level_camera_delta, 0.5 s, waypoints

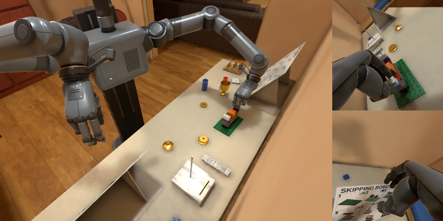R -199 347 289, 1 100 -1, 18 -1 -98, 44, tips 17 17 123, 26 77 124, 6 77 125, -13 40 66. L 342 642 668, -1 100 -6, 69 5 73, 12, tips 16 -30 123, 25 -58 124, 6 -58 124, -13 -42 57. Base. Camera 1512, -4 70 71, 100 6 0

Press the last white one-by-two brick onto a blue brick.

R500500500t500500500i500500500m500500500r500501499 L491463482500500500516t500507500i501490500m500490500r500501505
